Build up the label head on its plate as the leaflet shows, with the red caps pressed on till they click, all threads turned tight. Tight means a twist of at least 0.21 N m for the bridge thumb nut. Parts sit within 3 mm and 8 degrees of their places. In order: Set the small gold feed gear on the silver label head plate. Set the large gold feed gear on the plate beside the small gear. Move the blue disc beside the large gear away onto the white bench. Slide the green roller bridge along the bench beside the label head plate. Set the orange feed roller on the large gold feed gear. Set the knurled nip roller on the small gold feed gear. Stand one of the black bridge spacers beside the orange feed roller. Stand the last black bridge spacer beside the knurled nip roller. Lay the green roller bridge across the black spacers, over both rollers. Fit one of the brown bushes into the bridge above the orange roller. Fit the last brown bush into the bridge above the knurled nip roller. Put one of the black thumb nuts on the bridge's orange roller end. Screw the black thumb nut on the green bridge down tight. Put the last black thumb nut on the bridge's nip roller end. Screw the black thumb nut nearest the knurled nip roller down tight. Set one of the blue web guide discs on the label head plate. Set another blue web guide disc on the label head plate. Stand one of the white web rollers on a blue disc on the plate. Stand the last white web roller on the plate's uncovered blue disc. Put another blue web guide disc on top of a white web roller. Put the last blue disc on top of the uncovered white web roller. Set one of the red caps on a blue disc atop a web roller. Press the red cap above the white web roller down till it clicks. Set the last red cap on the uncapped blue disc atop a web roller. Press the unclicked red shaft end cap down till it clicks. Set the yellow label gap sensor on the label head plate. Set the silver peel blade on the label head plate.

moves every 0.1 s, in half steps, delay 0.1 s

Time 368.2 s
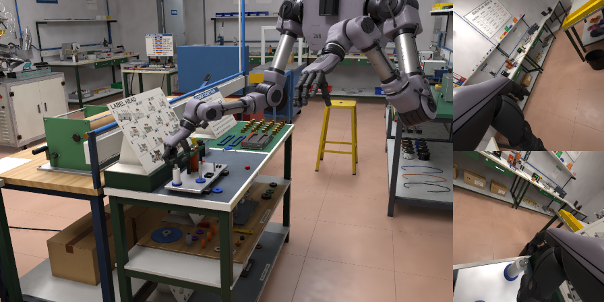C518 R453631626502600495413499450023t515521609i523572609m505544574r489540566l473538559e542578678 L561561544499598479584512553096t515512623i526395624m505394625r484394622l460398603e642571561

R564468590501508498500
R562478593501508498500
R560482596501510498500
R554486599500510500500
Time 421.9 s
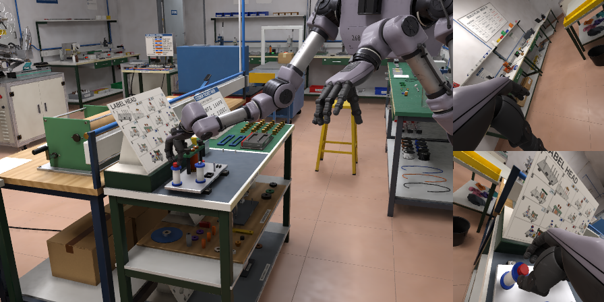C518 R451629621497600504435495576033t515523624i523571625m505571625r489540566l473537560e546568624 L566561492497598479590512541096t515512623i526395624m505394625r484394622l460398603e648571498

hold
hold
Rt500501500i500499500m500499500
Rt500505500i500495500m500496500
Rt500508500i499492500m500492500
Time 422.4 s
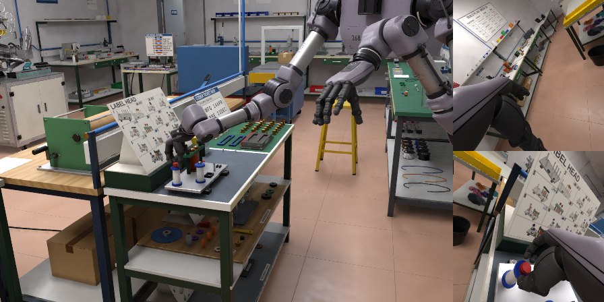C518 R451630621497600504435495576033t515523624i523571625m505570625r489540566l473537560e546568623 L566561492497598479590512541096t515512623i526395624m505394625r484394622l460398603e649571498

Rt500510500m500490500
Rt500508498i500496499m500497499r500500499l500500499
Rt500499500i500499500m500501500r500501500l500501500
Ri500497500m500501500
Rt501512497i500494499m500493499r500500499l500500499
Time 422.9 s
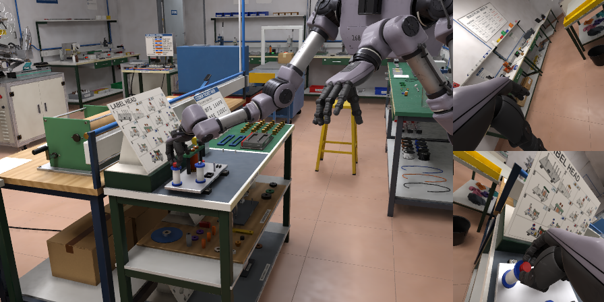C518 R451630621497600504435495576019t515530624i522563625m505564625r489540566l473538559e546568623 L566561492497598479590512541096t515512623i526395624m505394625r484394622l460398603e649571498

Rt502524492i499489496m500488496r500500497l500500497
Rt501517495i500493497m500493497
Rt502517494i499493497m500493497r500500497l500500498
Rt502518494i499492497m500492496r500500497l500500498
Rt502519493i499491497m500491496l500500498
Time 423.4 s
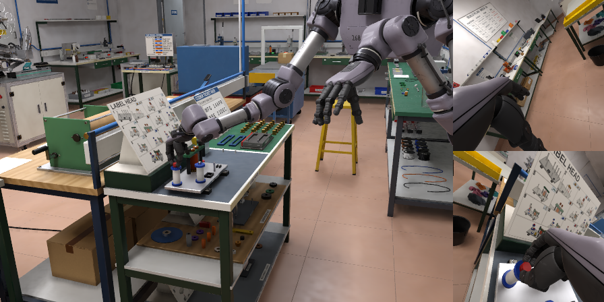C518 R451630621497600504435495576015t515532624i522562625m505561625r489541563l473538556e546568623 L566561492497598479590512541096t515512623i526395624m505394625r484394622l460398603e649571498

Rr500500497l500500498
Rt502519493l500501498
Rr500501497l500501498
hold
R499498502t502520493i499490497r500501498l500501498
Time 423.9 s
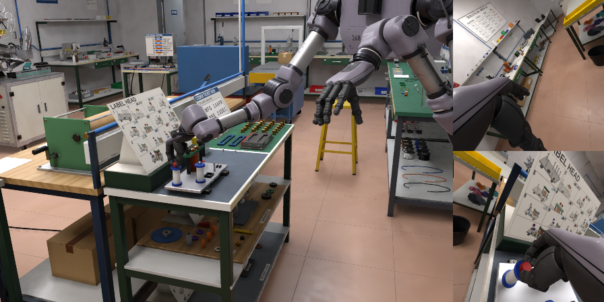C518 R451630621497600504435495576014t515533624i522562625m505561625r488541559l473539553e546568623 L566561492497598479590512541096t515512623i526395624m505394625r484394622l460398603e649571498

R498498503
Rm500490496r500501499
Rt502521492r500501499l500501499
Rt503523491i499489496m500490495
Rt503522492
Rt502521493i499490497m500491496
R499494502
hold
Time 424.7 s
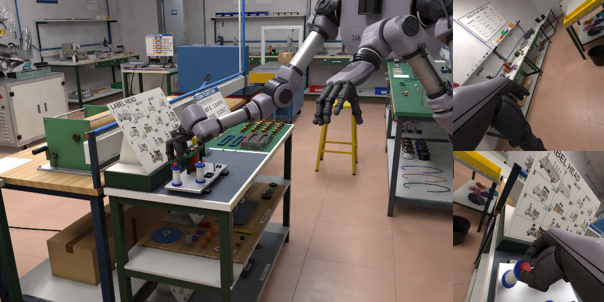C518 R451630621497600504435495576014t515532624i522561625m505561624r488543556l472541551e546568623 L566561492497598479590512541096t515512623i526395624m505394625r484394622l460398603e649571498

Rt502520493i499491497
Rt502518493m500492496
Rt502517494i499492497
Rt502516494m500493497
Rt501508498i500496499m500496499
R499498502t500501500i500500501m500500501
Rt499500500i500501500m500501500
Rt500500499
Rt500500499i500501499m500501499
Ri500502500m500502500
Rt500496500i500505500m500505500
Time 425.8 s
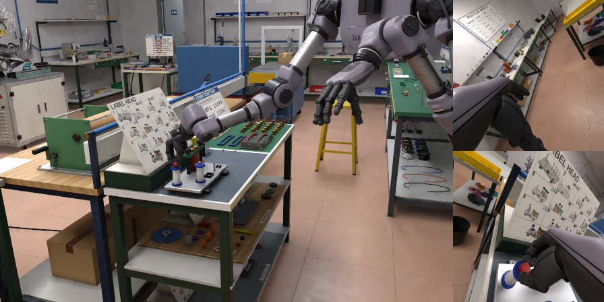C518 R451630621497600504435495576018t515529624i522563625m505562625r488543556l472541551e546568624 L566561492497598479590512541096t515512623i526395624m505394625r484394622l460398603e649571498

Rt500494500i501506500m500506500r500498505l500498504
Rr500499505l500499504
R501502498t500498500r500500506l500499504
Rr500499505l500499504
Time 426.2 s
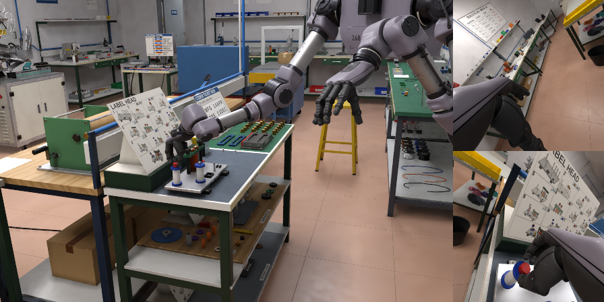C518 R451630621497600504435495576030t515524624i522569625m505568625r488541560l473539554e546568624 L566561492497598479590512541096t515512623i526395624m505394625r484394622l460398603e649571498

Rr500499504l500499504
Rr500499503l500499504
Rl500499502
R501496503t500497500i500503500m500503500
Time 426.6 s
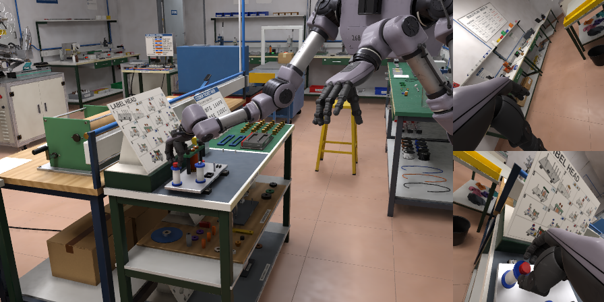C518 R451630621497600504435495576030t515524624i522569625m505569625r489540564l473538558e546568624 L566561492497598479590512541096t515512623i526395624m505394625r484394622l460398603e649571498

R499480509
R497464524500502500500
R495454553500504500500
R495454584500504500500
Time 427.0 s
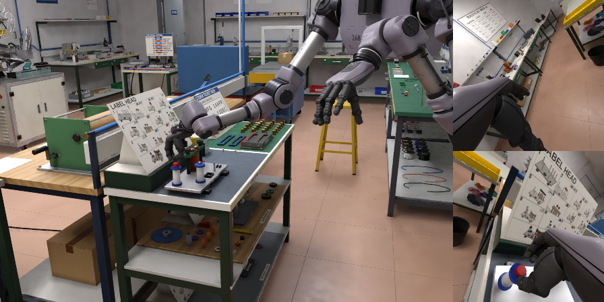C518 R451626623497600504435495576036t515521624i523572625m505572625r489540565l473537559e547569626 L566561492497598479590512541096t515512623i526395624m505394625r484394622l460398603e649571498

R498460602500506500500
R501468609500506500500
R508478609498506499500
R514484610501506498500
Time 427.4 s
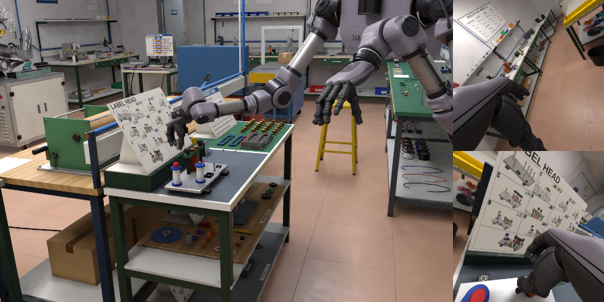C518 R450618643496600504438495578036t515521624i523572625m505572625r489540565l473537559e547571641 L566561492497598479590512541096t515512623i526395624m505394625r484394622l460398603e649571498

R520492609501506498500
R523496611500508500500
R529504608500508500500
R535510607500508500500
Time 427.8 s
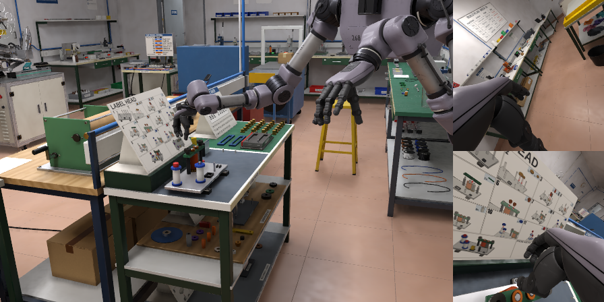C518 R454616666497600504442495581036t515521624i523572625m505572625r489540565l473537559e551570661 L566561492497598479590512541096t515512623i526395624m505394625r484394622l460398603e649571498

R540522603500506500500
R543530597500506500500
R544546589500506500500
R542560580500506500500
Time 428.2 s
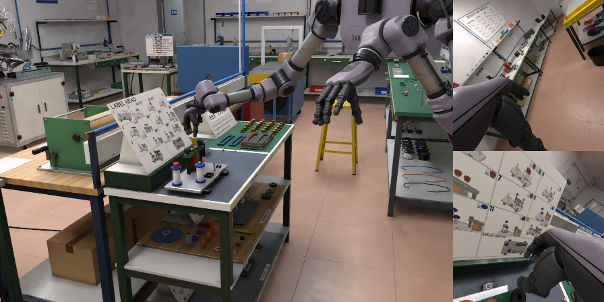C518 R462620687497600504446495584036t515521624i523572625m505572625r489540565l473537559e558566680 L566561492497598480590512541096t515512623i526395624m505394625r484394622l460398603e649571498

R534568559
R525570539500502500500
R514556518
R506538506
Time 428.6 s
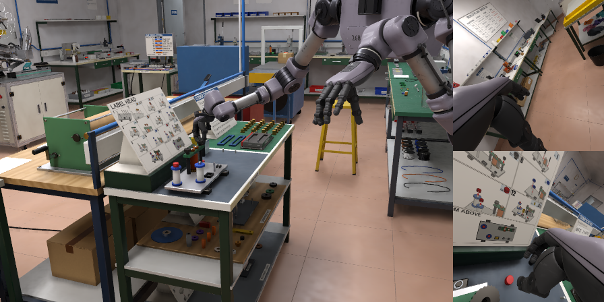C518 R469633701498600504448496585036t515521624i523572625m505572625r489540565l473537559e563565685 L566561492497598479590512541096t515512623i526395624m505394625r484394622l460398603e649571498

R499522502
R500512500
hold
hold
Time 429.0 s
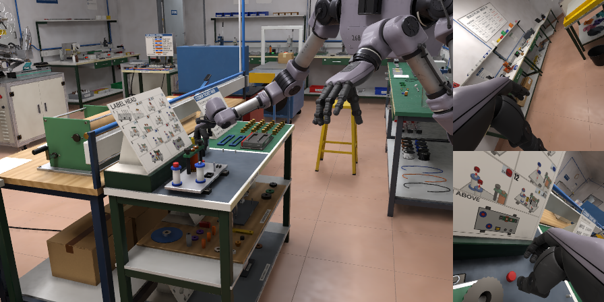C518 R470639701497600503448496586036t515521624i523572625m505572625r489540565l473537559e563567682 L566561492497598479590512541096t515512623i526395624m505394625r484394622l460398603e649571498

hold
hold
R500524500
R499550502501502498500
R500564500
